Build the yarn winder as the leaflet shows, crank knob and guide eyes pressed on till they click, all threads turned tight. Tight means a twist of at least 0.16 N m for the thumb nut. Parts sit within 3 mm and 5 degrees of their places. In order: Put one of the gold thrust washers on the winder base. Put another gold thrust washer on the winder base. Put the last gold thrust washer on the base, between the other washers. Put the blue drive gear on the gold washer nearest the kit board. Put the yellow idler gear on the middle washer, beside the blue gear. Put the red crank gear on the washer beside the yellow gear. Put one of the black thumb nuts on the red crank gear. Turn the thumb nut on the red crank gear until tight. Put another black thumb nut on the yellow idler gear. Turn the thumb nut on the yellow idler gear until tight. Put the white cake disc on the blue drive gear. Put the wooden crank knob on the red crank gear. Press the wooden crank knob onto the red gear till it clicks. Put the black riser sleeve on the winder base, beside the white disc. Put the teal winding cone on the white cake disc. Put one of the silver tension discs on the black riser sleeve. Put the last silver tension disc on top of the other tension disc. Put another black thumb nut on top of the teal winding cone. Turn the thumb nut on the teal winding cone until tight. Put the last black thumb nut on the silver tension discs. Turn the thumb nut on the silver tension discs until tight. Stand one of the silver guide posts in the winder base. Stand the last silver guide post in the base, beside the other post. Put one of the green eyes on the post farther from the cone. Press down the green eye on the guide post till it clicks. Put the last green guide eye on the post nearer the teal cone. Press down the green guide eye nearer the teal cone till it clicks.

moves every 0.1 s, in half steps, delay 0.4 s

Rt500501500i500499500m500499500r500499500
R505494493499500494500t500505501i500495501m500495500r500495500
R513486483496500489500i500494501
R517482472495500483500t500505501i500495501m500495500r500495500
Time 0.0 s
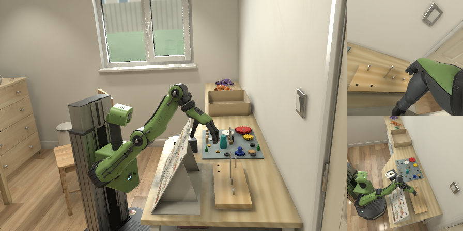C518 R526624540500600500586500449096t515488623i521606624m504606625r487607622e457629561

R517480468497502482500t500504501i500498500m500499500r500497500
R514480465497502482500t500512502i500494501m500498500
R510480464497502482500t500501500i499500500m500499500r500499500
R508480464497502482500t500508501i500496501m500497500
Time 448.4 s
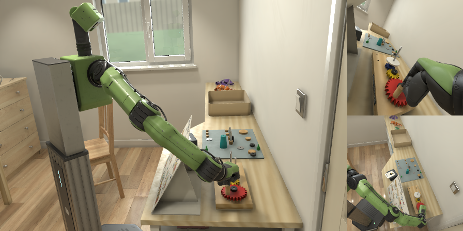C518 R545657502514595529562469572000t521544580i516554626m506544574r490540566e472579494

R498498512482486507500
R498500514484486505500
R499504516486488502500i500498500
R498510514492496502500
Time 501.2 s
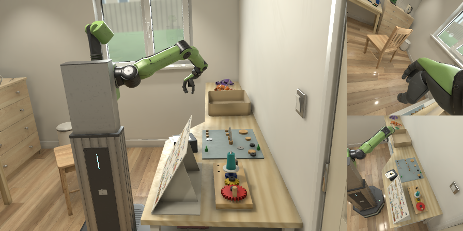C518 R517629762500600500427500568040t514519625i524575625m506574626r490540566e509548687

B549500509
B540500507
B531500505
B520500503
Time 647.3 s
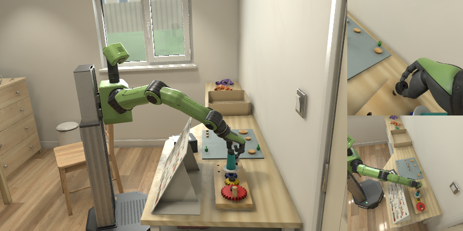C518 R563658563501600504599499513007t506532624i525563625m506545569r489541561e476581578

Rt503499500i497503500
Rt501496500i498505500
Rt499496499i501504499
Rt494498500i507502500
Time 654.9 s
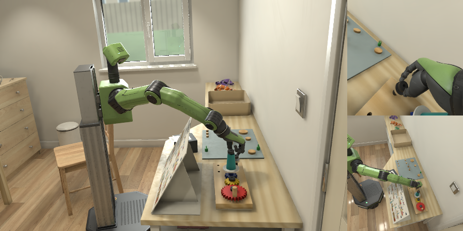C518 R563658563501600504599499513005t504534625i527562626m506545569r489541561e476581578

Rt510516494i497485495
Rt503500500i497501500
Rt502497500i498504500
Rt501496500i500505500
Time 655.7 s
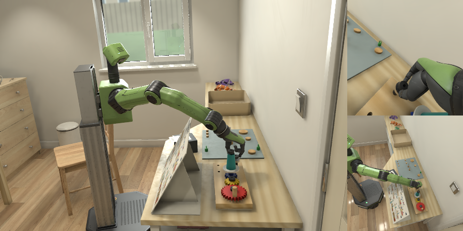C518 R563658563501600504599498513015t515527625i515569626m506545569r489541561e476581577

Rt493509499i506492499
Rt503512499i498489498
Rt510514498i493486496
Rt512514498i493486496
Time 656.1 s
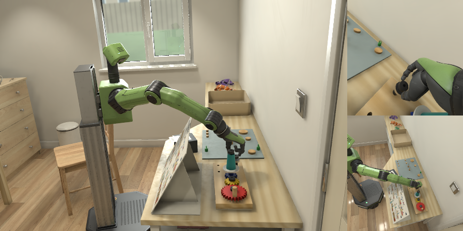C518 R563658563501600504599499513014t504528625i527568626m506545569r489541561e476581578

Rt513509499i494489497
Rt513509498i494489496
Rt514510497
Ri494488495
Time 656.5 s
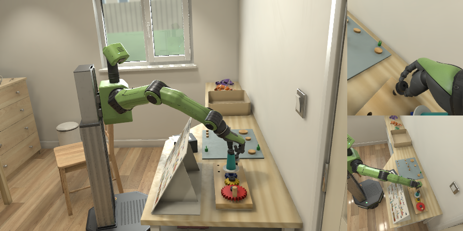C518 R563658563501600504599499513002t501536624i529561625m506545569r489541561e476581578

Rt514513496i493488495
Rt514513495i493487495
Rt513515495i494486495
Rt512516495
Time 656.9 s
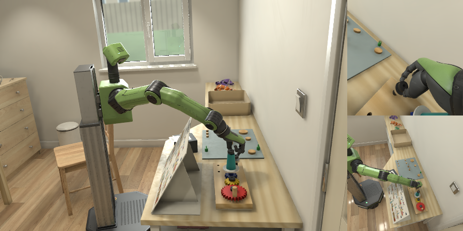C518 R563658563501600504599499513006t504533624i526562626m506545569r489541561e476581578

hold
Rt503499500i498502500
R499500503498500501500t502496499i499505500
R499500503t499497499i501504500
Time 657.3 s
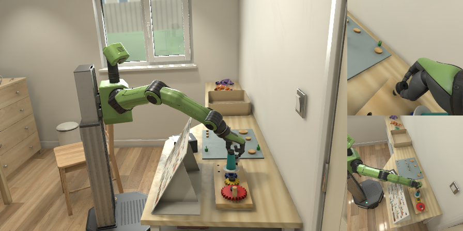C518 R563658563501600504599498513012t512529625i517566625m506545569r489541561e476581577

Rt494499500i507501500
Rt487503500i512497500
Rt485507500i514494500
Rt490508500i510492500
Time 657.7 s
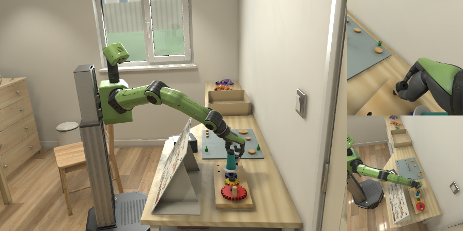C518 R563658563501600503599499514016t515526624i515570626m506545569r489541561e476581577

Rt499510500i502491499
Rt508513499i495487497
Rt512515497i492485495
Rt513510498i493489496
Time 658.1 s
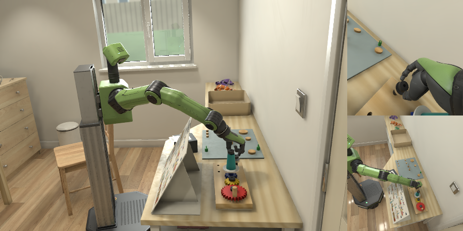C518 R563658563501600503599499514011t501529624i529566626m506545569r489541561e477581578

Rt513510498
Rt513511498i494489496
Rt514512497i494489495
Rt514513496i493488495
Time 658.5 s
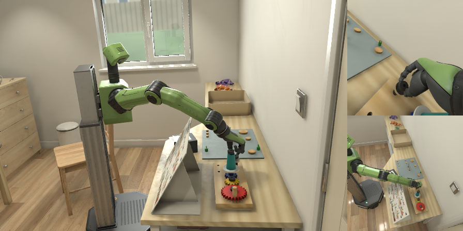C518 R563658563501600503599499514003t501535624i529561625m506545569r489541561e477581578

Rt514513496i493487495
Rt513515495i494486495
Rt512516495i496485495
Rt510518494
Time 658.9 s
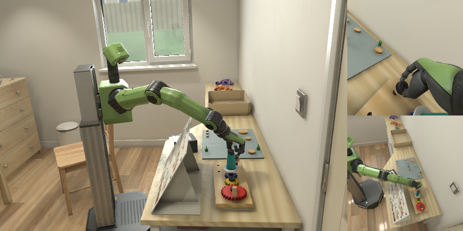C518 R563658563501600503599499514007t505532625i525563626m506545569r489541561e477581578

Rt503500499i498501500
Rt500497499i499504500
Rt500496500i500504500
Rt495498500i504502500
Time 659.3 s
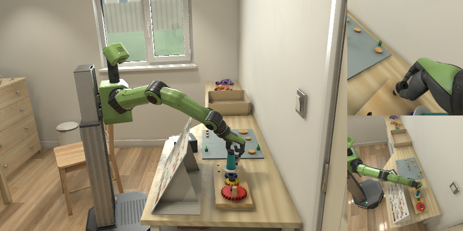C518 R563658563501600503599499514012t515529625i516566625m506545569r489541561e476581578

Rt489501500i510499500
Rt485506500i514495500
Rt487508500i513493500
Rt495509500i505492499
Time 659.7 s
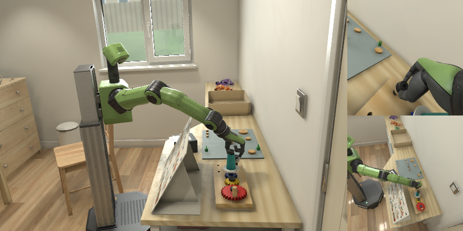C518 R563658563501600503599499514017t515526624i516570626m506545569r489541561e476581578

Rt505512499i497488498
Rt511515498i492485496
Rt513510499i493489497
Rt513509498i494490496
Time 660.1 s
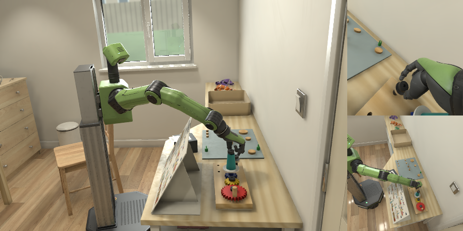C518 R563658563501600503599499514007t499532625i532563626m506545569r489541561e477581578

Rt513510498i494490496
Rt513511497i494489495
Rt513512496i494489495
Rt513513496i494488495
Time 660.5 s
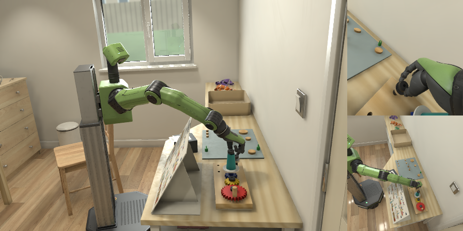C518 R563658563501600503599499514003t502535625i528560626m506545569r489541561e477581578

Rt512514495i494487495
Rt511515495
Rt510516494i497485495
Rt503500499i497501500
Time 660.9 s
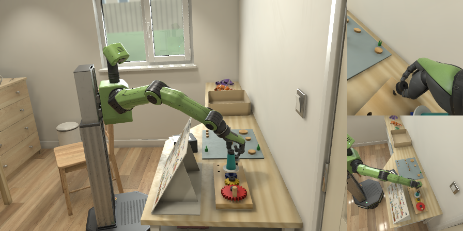C518 R563658563501600503599499514008t507531625i523564625m506545569r489541561e476581578

Rt502498499i499503500
Rt501496500i500505500
Rt498497500i502503500
Rt492499500i508501500
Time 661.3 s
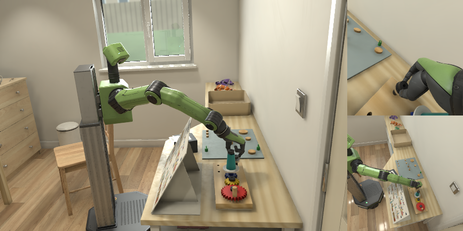C518 R563658563501600503599499514012t515529624i515566625m506545569r489541561e476581578

Rt486504500i513496500
Rt485507500i514493500
Rt491508500i508492500
Rt501511500i500490499
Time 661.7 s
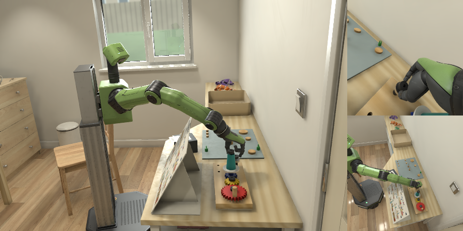C518 R563658563501600503599499514017t512525624i518570625m506545569r489541561e477581578

Rt509514499i493487497
Rt512515497i492486495
Rt513509499i494490497
Rt513509498i495490496
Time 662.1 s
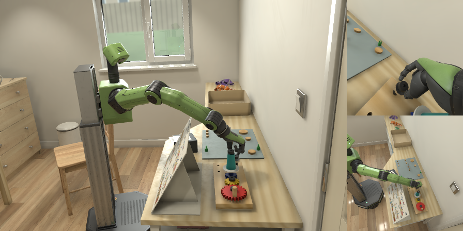C518 R563658563501600503599499514007t499532624i531563625m506545569r489541561e477581578

Rt514510498i495490496
Rt514511497i494489495
Rt513512496i493488495
Rt513513495i493488495
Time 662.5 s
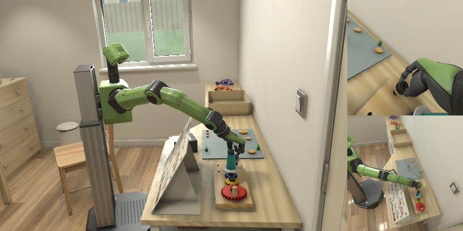C518 R563658563501600503599499514003t502535625i527561626m506545569r489541561e477581578

Rt513515495
Ri497486495
hold
Rt503499499i497502500
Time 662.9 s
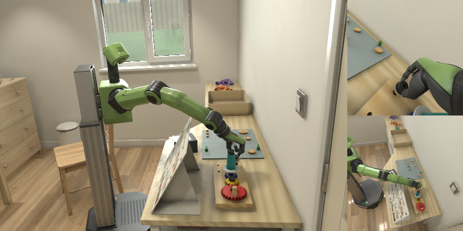C518 R563658563501600503599499514009t507531625i522564626m506545569r489541561e476581578

Rt502496499i498505500
Rt501496499i500504500
Rt495498500i506502500
Rt488502500i511498500
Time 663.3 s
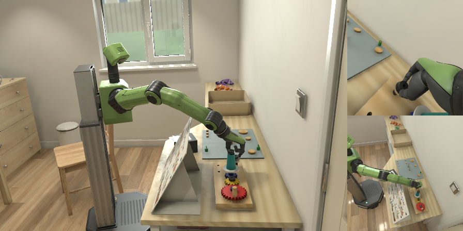C518 R563658563501600503599499514012t514529625i516567625m506545569r489541561e476581578

Rt485506500i514494500
Rt488508500i510492500
Rt497509500i503491499
Rt506513499i496488497
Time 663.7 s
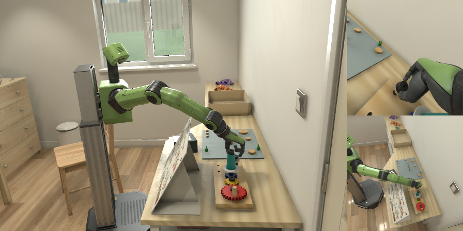C518 R563658563501600503599499514018t512525624i519570625m506545569r489541561e477581578

Rt512515498i493486496
Rt513510499i494489497
Rt513510499
Rt513510498i494489496
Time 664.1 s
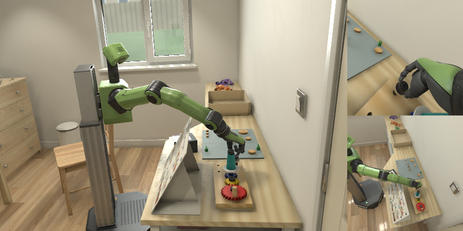C518 R563658563501600503599499514004t500534624i530561625m506545569r489541561e477581578

Rt513511497i493489495
Rt514512496i493489495
Ri493488495
Rt513514495i494487495
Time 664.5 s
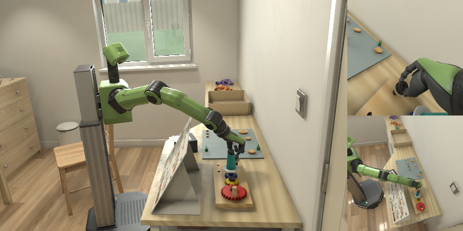C518 R563658563501600503599499514004t503534625i528561626m506545569r489541561e477581578

Rt512516495
Rt511517494i498485495
Rt504500500i497501500
Rt503497499i498504500
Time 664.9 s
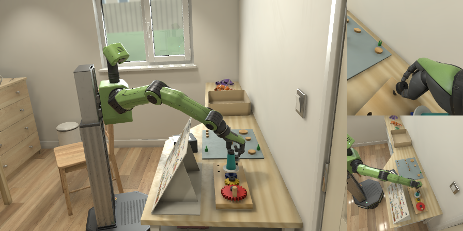C518 R563658563501600503599499514010t508530625i521565626m506545569r489541561e477581578

Rt501496499i499504500
Rt497498500i503503500
Rt490500500i509500500
Rt486505500i514496500
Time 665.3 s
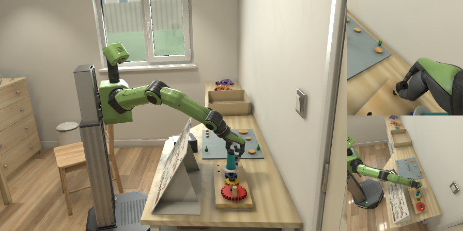C518 R563658563501600503599499514014t514528625i515567626m506545569r489541561e476581578

Rt486508500i513493500
Rt494509500i507492499
Rt503512499i499489498
Rt510514498i493486496
